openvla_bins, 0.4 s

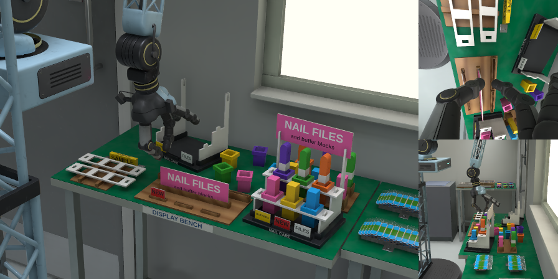R -123 21 1677, 15 82 55, 50 -54 68, 13, tips 0 -19 176, 30 125 157, 0 17 178, -30 124 157. Camera 1605, 2 -91 -41

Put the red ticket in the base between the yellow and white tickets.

122 173 98 134 113 131 22 128 128 128 128 128 128 128 128 128 128 128 128
